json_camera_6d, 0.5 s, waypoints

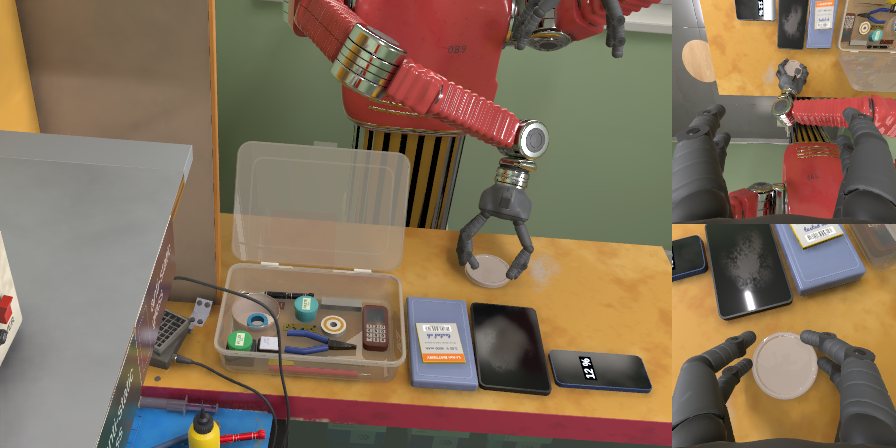R 279 76 1391, -23 97 7, -95 -24 19, 48, tips 18 -38 146, 18 26 145, -18 49 147, -18 -47 146. L 355 -282 1175, -8 78 62, -100 -8 -3, 126, tips 18 74 147, 18 -74 147, -18 -74 147, -18 74 147. Camera 933, 8 -78 -62
{"right": {"position": [0.279, 0.076, 1.391], "rotation": [-0.204, 0.023, -0.979, -0.951, -0.240, 0.192], "gripper": 0.048, "thumb": [0.018, -0.038, 0.146], "index": [0.018, 0.026, 0.145], "middle": [-0.018, 0.049, 0.147], "ring": [-0.018, -0.047, 0.146]}, "left": {"position": [0.355, -0.282, 1.175], "rotation": [-0.027, 0.619, -0.785, -0.997, -0.076, -0.026], "gripper": 0.126, "thumb": [0.018, 0.074, 0.147], "index": [0.018, -0.074, 0.147], "middle": [-0.018, -0.074, 0.147], "ring": [-0.018, 0.074, 0.147]}}

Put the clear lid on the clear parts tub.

{"right": {"position": [0.240, 0.062, 1.313], "rotation": [-0.323, 0.022, -0.946, -0.900, -0.316, 0.300], "gripper": 0.048, "thumb": [0.018, -0.039, 0.146], "index": [0.018, 0.026, 0.145], "middle": [-0.018, 0.033, 0.146], "ring": [-0.018, -0.032, 0.145]}, "left": {"position": [0.355, -0.282, 1.176], "rotation": [-0.027, 0.618, -0.785, -0.997, -0.076, -0.025], "gripper": 0.126, "thumb": [0.018, 0.074, 0.147], "index": [0.018, -0.074, 0.147], "middle": [-0.018, -0.074, 0.147], "ring": [-0.018, 0.074, 0.147]}}
